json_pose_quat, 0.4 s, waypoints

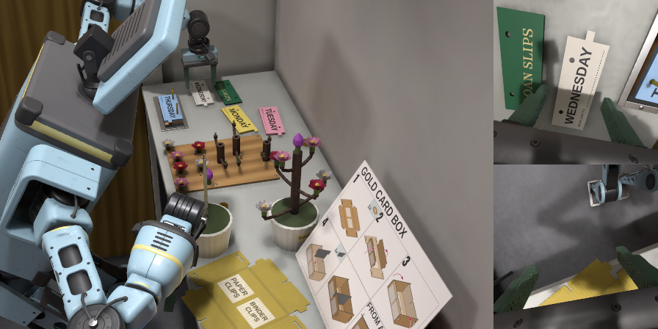R 289 -296 79, -20 0 -98, 0 100 0, 110. L 359 635 43, 0 0 -100, -98 -19 0, 74. Base. Camera 390 -1347 1183, 5 80 -60, 100 -6 0
{"right": {"position": [0.289, -0.296, 0.079], "rotation": [0.101, -0.001, -0.995, 0.000], "gripper": 0.110}, "left": {"position": [0.359, 0.635, 0.043], "rotation": [0.001, -0.771, 0.637, -0.002], "gripper": 0.074}, "base": [0.000, 0.000, 0.000]}

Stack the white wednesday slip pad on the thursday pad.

{"left": {"position": [0.358, 0.635, 0.013], "rotation": [0.002, -0.774, 0.633, -0.002]}}
